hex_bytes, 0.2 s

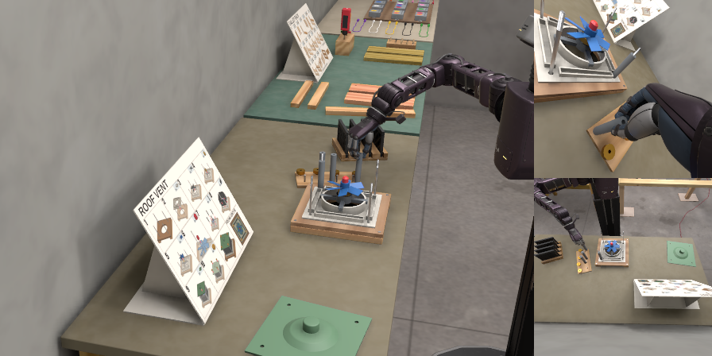R 301 848 1969, -1 100 -1, -92 -1 -40, 9, tips 11 26 106, 17 48 105, 3 48 106, -8 34 56, -18 33 50. Base. Camera 951, 1 43 90, 100 -2 0

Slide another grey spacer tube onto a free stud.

805807686800800800FFF800800800800800800800800800800800800800800800800800800
